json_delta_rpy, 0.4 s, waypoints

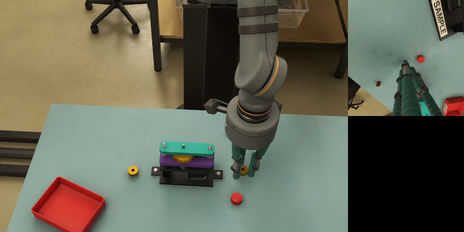R 610 49 45, 0 0 -100, 97 24 0, 23. Base. Camera 1155 -46 857, -65 -7 -76, -8 100 -2

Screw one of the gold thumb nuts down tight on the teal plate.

{"arm": {"position": {"x": -2.7, "y": -22.2, "z": 82.9}, "rotation": {"roll": 0.1, "pitch": 0.4, "yaw": 17.9}, "grip": 0.10}}
